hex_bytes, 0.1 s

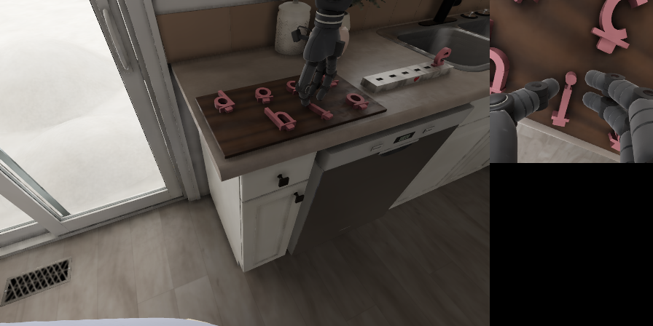R 186 355 590, 0 100 0, 68 0 74, 31, tips 0 -27 177, 15 26 178, -15 27 178. Base. Head 22 47. Camera 403, 0 73 68, 100 0 0

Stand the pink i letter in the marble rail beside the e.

7FE801818800800800EDB8008338008007C98018007C9801800800800800800
